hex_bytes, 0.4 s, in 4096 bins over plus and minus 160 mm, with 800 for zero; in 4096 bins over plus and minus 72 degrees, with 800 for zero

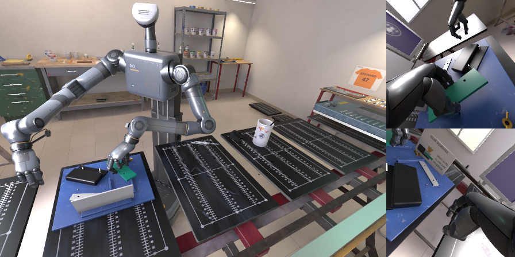R -596 605 534, -1 100 0, 57 1 -82, 22, tips 17 27 124, 25 66 124, 6 66 125, -13 40 67. L -293 592 625, -2 100 0, 64 1 76, 45, tips 16 -14 124, 26 -75 124, 6 -75 125, -13 -42 57. Base. Camera 648, 4 50 86, 100 -8 0

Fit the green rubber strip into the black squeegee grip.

805808803800800800C45800800800800800800800800800800800800B356037B08007FD650AFF800800800800800800800800800800800800800800800
